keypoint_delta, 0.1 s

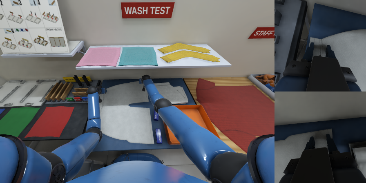R 57 694 718, -9 77 64, 99 0 13, 42. L -337 697 592, -2 76 64, 100 0 3, 43. Base. Head 0 50. Camera 1499, 0 77 64, 100 0 0

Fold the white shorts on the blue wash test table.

R500500499 L500500500 B500500500
